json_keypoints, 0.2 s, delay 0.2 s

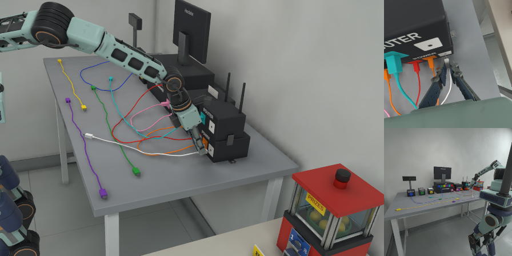R 685 -322 905, 43 -1 -90, 0 -100 1, 12. Base. Camera 156 -1297 1547, 40 79 -46, 91 -41 8
{"arm": {"points": [633.3, -320.8, 1013.3, 684.8, -305.7, 904.8, 684.7, -337.6, 905.0]}, "base": [0.0, 0.0, 0.000]}

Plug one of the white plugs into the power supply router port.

{"arm": {"points": [647.3, -320.5, 1013.3, 700.1, -311.3, 905.5, 700.0, -331.3, 905.6]}, "base": [-0.1, 0.0, 0.000]}
